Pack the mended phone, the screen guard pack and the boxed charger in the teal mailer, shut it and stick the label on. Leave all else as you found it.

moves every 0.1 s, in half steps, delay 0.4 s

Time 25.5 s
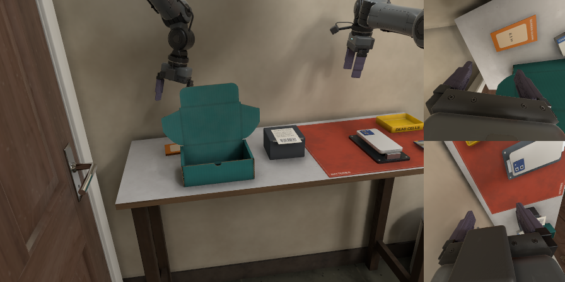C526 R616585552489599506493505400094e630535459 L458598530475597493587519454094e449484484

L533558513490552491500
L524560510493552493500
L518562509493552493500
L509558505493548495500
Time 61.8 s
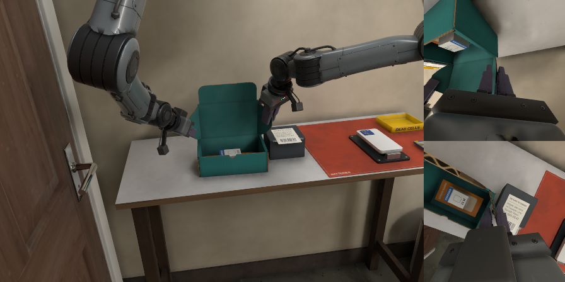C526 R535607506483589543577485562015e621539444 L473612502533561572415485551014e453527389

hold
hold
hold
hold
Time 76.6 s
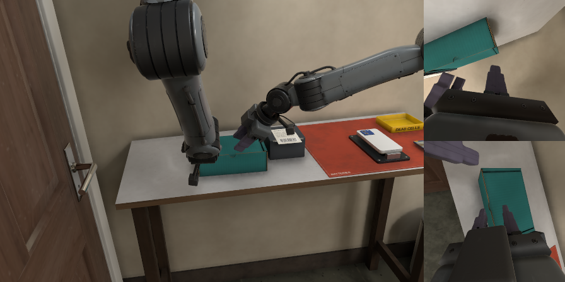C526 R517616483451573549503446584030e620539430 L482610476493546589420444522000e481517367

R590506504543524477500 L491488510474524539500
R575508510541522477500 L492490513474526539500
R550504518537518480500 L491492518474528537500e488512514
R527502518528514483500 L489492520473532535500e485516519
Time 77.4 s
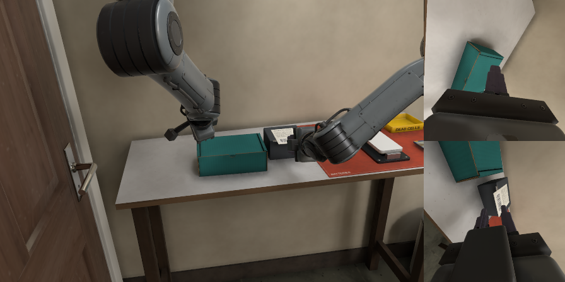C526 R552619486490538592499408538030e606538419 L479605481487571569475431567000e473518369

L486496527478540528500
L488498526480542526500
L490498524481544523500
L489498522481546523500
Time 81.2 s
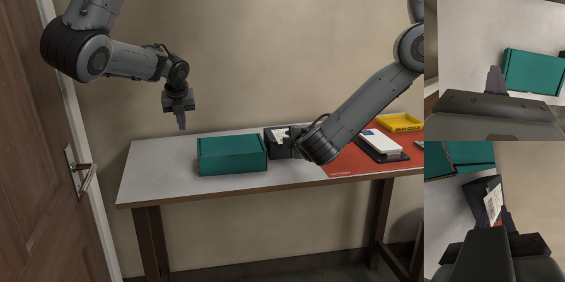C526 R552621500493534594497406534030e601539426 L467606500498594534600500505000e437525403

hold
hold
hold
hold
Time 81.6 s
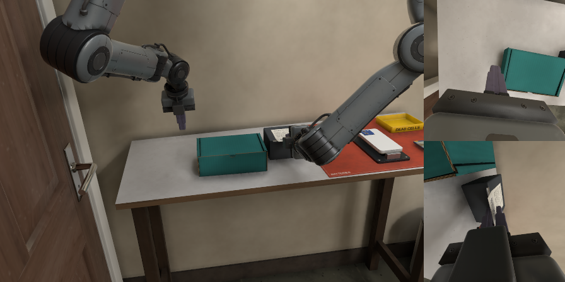C526 R552621500493534594498406534000e601539426 L467606500498594534600500505000e437525403

R501488496
R501476492
R502474486
R502470486
R501458482
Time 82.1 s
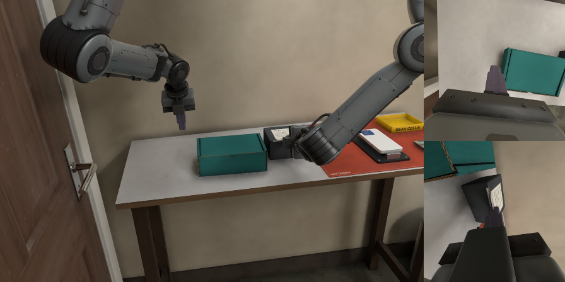C526 R552620500493534594498406534000e602539425 L466606500498594534600500505000e437525403

R502446475
R500440476500496500500e545486468
R497442482500490500500
R488456490500476502500
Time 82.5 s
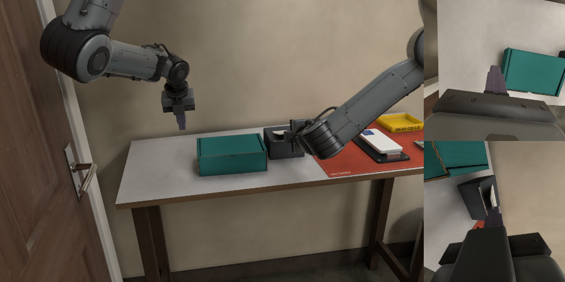C526 R552613496493535594497406535000e609538422 L466606500498594534600500505000e437525403

R477470498500460502500
R466480505500450502500
R455488511501448504500
R446494517503446504500
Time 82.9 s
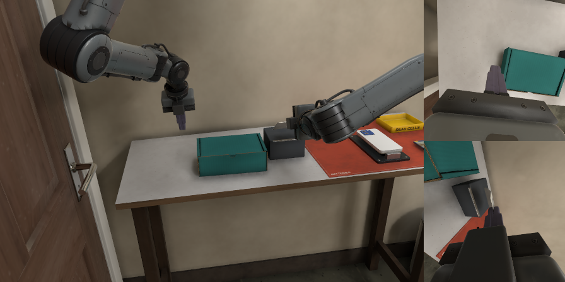C526 R551601492484535592495406535000e622535418 L466606500498594534600500505000e437524403

R440498518502444502500
R440500520502446500500
R440502520499446496500
R440506520499446494500
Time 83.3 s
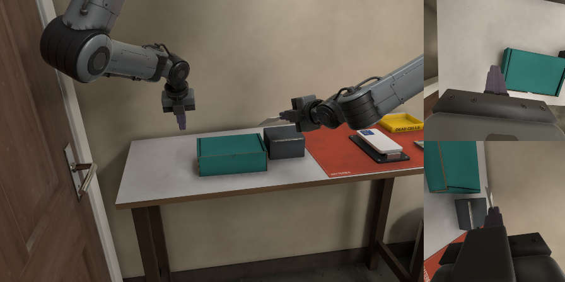C526 R542598494450534580484406530000e638533432 L467606500498594534600500505000e437524403

R444508519499446492500
R446510515498446488500
R446510515496446488500
R447512513494448487500
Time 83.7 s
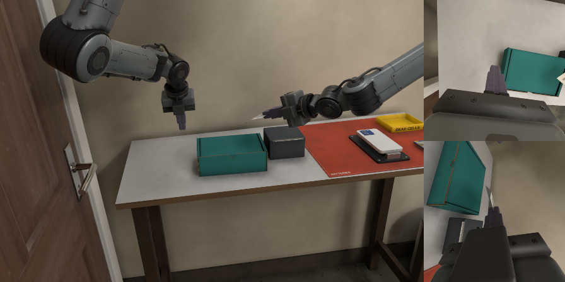C526 R529598498424535554471406520000e644531450 L467606500498594534600500505000e437524403

R449512510496450487500
R456510505496456490500
R464506504495464493500
R480502501497480494500
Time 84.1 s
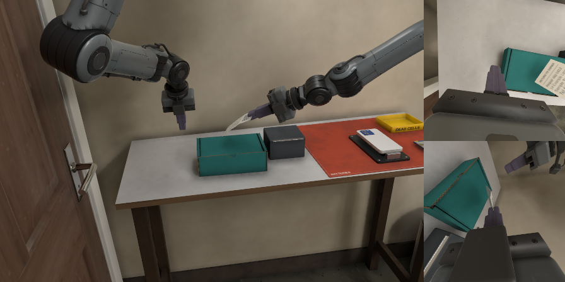C526 R517600500412543520457410508000e640528471 L467606500498594534600500505000e437524403

hold
R502502498
hold
R498500502
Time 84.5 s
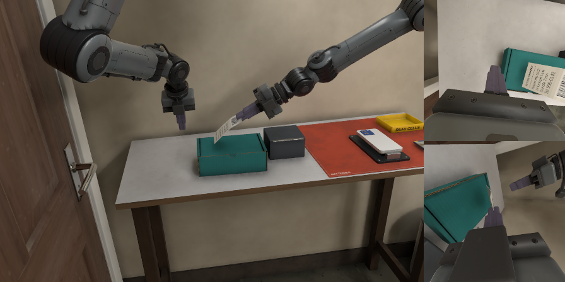C526 R509601501413548496452412498000e631526484 L466605500498594534600500505000e437524403

hold
R500512500
R498532500500500498500
R500542500499498496500 L512504502498500502500
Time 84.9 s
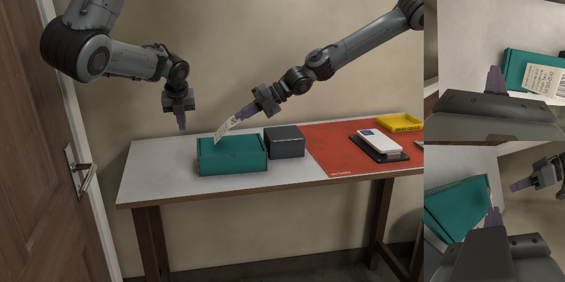C526 R509602501413549496451413498000e631526484 L467606500498594534600500505000e437524403

R506536501499500496500 L537514504494500503500
R515530504501500496500 L560526506492500503500
R516530499501500494500 L572534509494500503500
R512530500501500494500 L575536510
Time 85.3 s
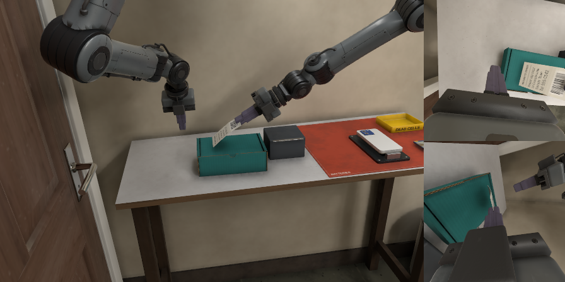C526 R509607501413550495450413498000e627527484 L467606500498594534600501505000e437525403

R510530500499500492500 L575538510504500497500e522520535
R508530501499500492500 L566538509508500497500e523518529
R504530499501500494500 L554540507506500497500e520514525
R502524500 L535536504504500497500e517510519
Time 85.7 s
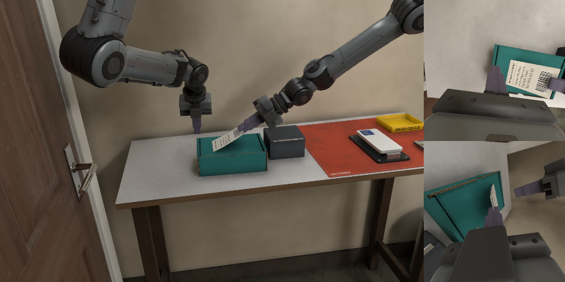C526 R512615501416554496446416497000e625528483 L484614502496595530600502505000e443530411

R500510500500500498500 L514526502
R500502500500500498513 L502518500
L498512500
hold
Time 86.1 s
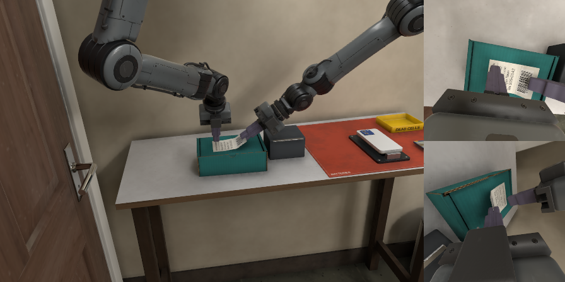C526 R513620501418557496443418497000e623529483 L495622504498594534600500505000e447534417

hold
hold
hold
hold
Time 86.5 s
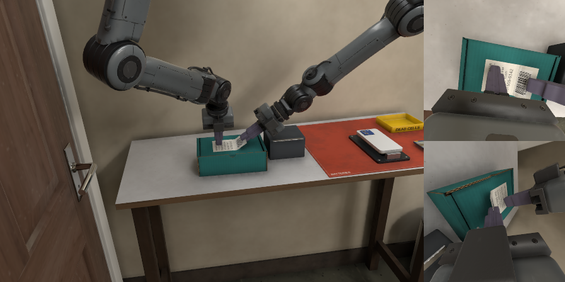C526 R513621502418557497443418496003e623529483 L495623504498594534600500505000e448534418

hold
hold
hold
hold
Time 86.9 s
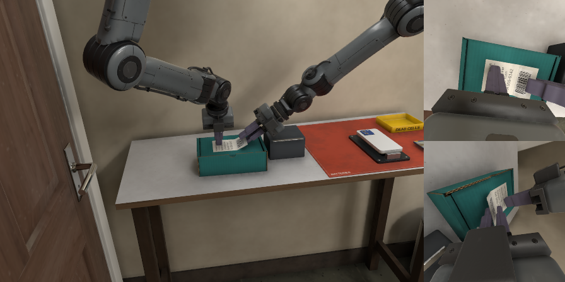C526 R513621501418558496443418497013e622529483 L495623504498594534600500505000e448534418

R502500500
hold
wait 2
R514490500
R529478501
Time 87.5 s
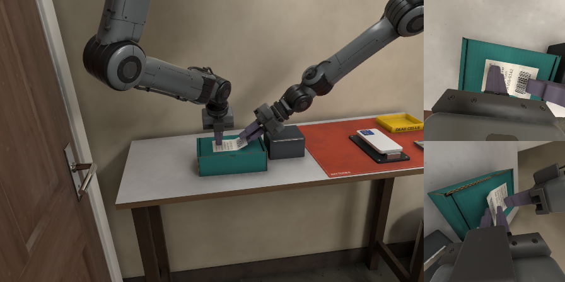C526 R514621501418558496443418497013e622529483 L495623504498594534600500505000e448534418

R539476504
R539472502500500502500
R549458502501500506500 L500498498
R559446505502500510500 L508488499
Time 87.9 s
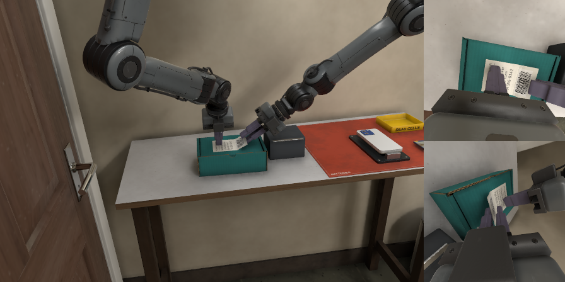C526 R517618501418558496442418497013e626528483 L495623504498594534600500505000e448534418

R569440503e579456499 L535486500
R571440503498500500500 L555494503
R565448504499500494500 L545508503
R551458502499500492500 L518518501
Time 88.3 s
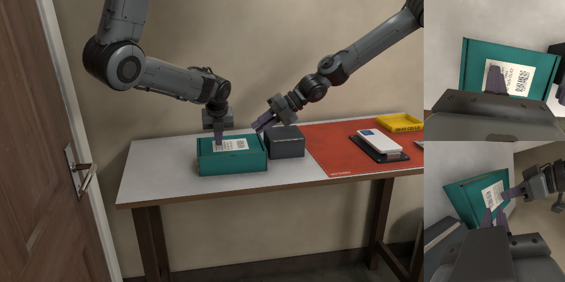C526 R527609502416555496446416497013e640522483 L495622504498594534600500505000e448534418

R524476498 L500516498
L500504500
R500500500 L502496500
L508486501
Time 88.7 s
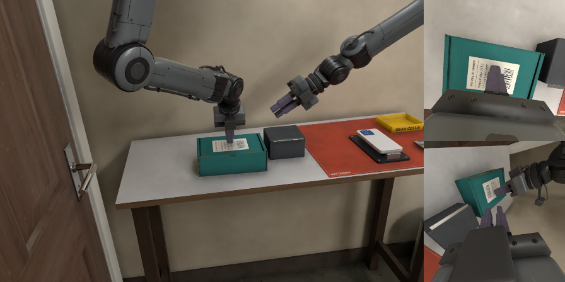C526 R541598503418557496443418497013e655512483 L504623504498594534600500505000e451536421

L535486502
L557496503e531510519
L547510502
L518520499
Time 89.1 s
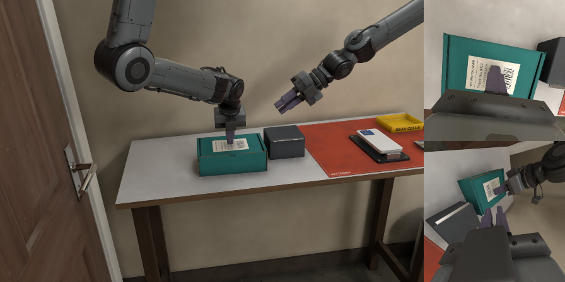C526 R542597503418557496443418498013e656511482 L504622504498594534600500505000e451536422

L500514500
hold
hold
R500500500500500500540 L500480498500500498540
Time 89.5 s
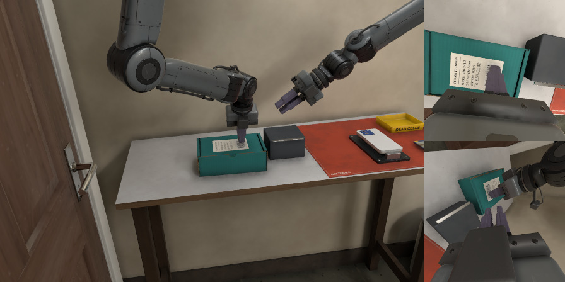C526 R542597503418557496443418497013e656511482 L513623505498594534600500505000e457537425

R500500500500500500540 L497452494499500496540
R500500500500500500540 L489432482498500488540
R500500500500500500540 L480426465497500482540e478484416
R500500498500500500540 L472426450498500490540e467478424
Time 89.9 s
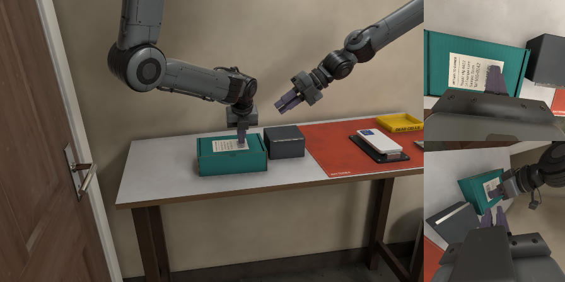C526 R542597503418557496443418497013e655511482 L513622504499594534600500505000e456537424

R500500500500500500540 L469428446500500502540e445468458
R500500502500500500540 L473434456504500512540e424464508
R500500502500500500540 L476446463503500516540
R500500500500500500531 L484470476500500512540
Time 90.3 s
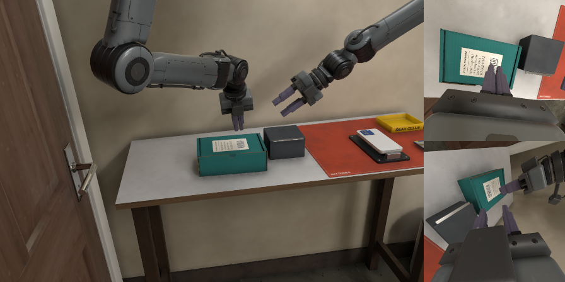C526 R542597503418557496443418497050e656511482 L509606497507594532599491505021e450534411

L492492491501500504530
hold
hold
hold
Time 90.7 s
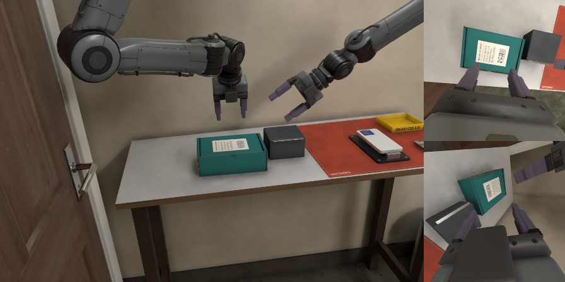C526 R542597503418557496443418497092e656511482 L504594489498594534600500505078e435527416

hold
hold
hold
hold
